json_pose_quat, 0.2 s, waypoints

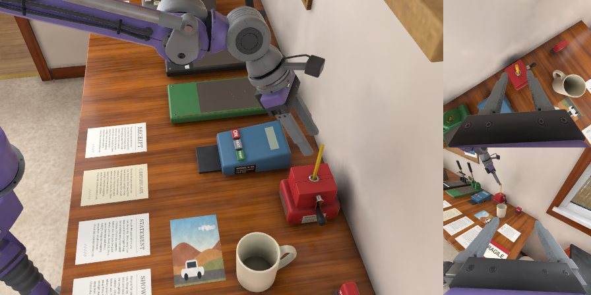R 513 -55 333, 28 91 -32, 96 -25 14, 80. L 507 554 209, 52 16 -84, 30 -95 0, 42. Camera 690 49 783, -40 52 -76, 80 60 -1
{"right": {"position": [0.513, -0.055, 0.333], "rotation": [0.312, -0.616, -0.529, -0.493], "gripper": 0.080}, "left": {"position": [0.507, 0.554, 0.209], "rotation": [0.043, -0.948, -0.144, -0.281], "gripper": 0.042}}

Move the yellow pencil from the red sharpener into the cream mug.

{"left": {"position": [0.508, 0.554, 0.209]}}
